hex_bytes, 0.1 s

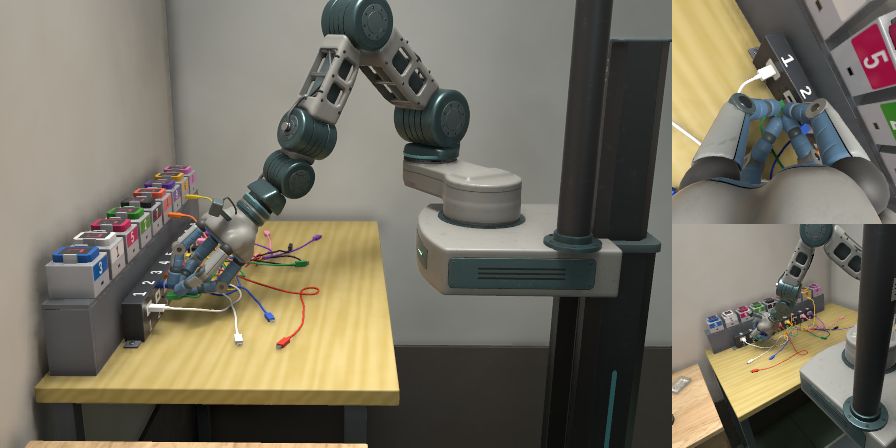R -263 419 1121, -69 66 -28, -33 5 94, 6, tips 0 -19 157, 11 0 158, 0 6 158, -13 0 155. Base. Camera 479, 0 27 96, 100 0 0

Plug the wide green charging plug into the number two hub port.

80E80A812800800800FFF800800800800800800800800800800800800800800800
